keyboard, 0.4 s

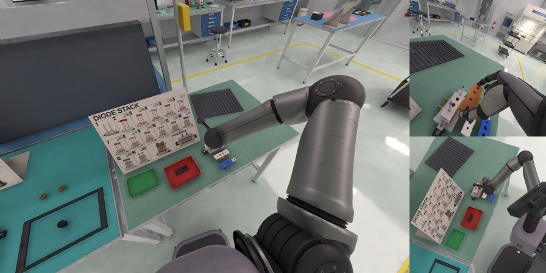R 70 525 413, -23 88 40, 87 1 49, 42, tips 13 2 104, 12 75 105, 6 38 53, -9 37 47. Base. Head -18 52. Camera 674, 0 79 61, 100 0 0

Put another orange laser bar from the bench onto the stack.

> a13 f2 w25 k1 q1 l1 x15
